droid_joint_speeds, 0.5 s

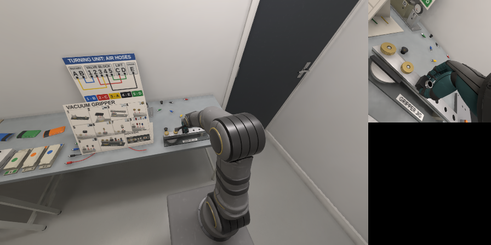R joints -4 12 -1 121 -8 10 10, 502 32 936, -1 0 -100, 100 0 -1, 23, tips 13 21 104, 18 56 105, 4 56 105. Torso joints 544. Base. Camera 18 142 1517, 68 -15 -72, -21 -98 0

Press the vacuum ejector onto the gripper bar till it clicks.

[0.00, 0.03, 0.00, 0.00, 0.00, -0.03, 0.00, 0.90, 0.000, 0.000, 0.000, 0.000, 0.000, 0.000, 0.000, 0.000, 0.000, 0.000, 0.000, 0.000, 0.000]
